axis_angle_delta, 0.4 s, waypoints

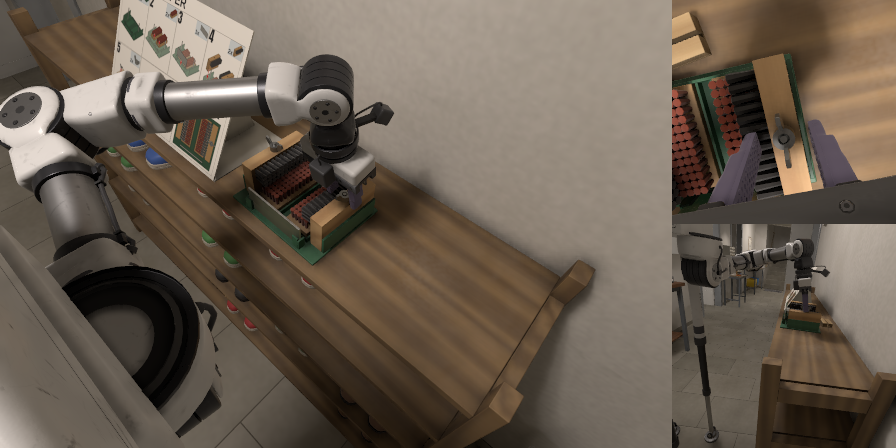R 626 89 104, 21 -1 -98, -3 -100 1, 44. Base. Camera 265 -187 595, 48 38 -79, 66 -75 4

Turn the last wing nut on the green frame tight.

position: -1.8 1.7 1.0; rotation: -0.01 0.95 0.30 13.2
base: 0.0 0.0 0.0
